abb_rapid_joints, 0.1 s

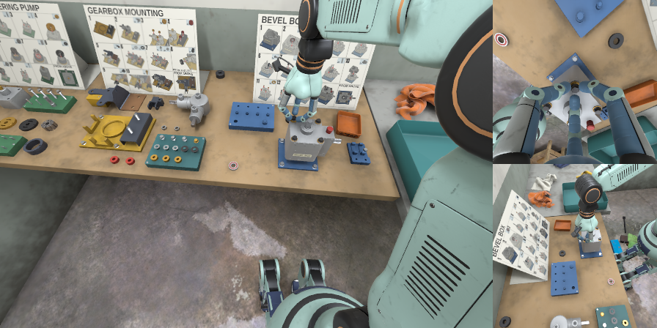R joints -8 13 89 -2 67 83, 476 64 149, 0 0 -100, 26 -97 0, 16, tips 0 -16 147, 14 8 147, -14 8 146. Torso joints 175. Camera 48 210 560, 53 0 -85, 0 -100 0
MoveAbsJ [-7.9,12.7,89.2,-1.6,67.2,83.2], vmax, fine, tool0;
g_MoveTo 15.7;
Set_thumb [0.0,-15.8,146.7];
Set_index [14.2,7.8,146.9];
Set_middle [-13.6,7.5,146.2];
Set_torso [174.8];

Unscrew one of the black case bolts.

MoveAbsJ [-8.0,12.7,89.2,-1.7,67.2,112.8], vmax, fine, tool0;
g_MoveTo 15.5;
Set_thumb [0.0,-15.3,146.5];
Set_index [14.0,7.8,147.0];
Set_middle [-13.7,7.5,146.2];
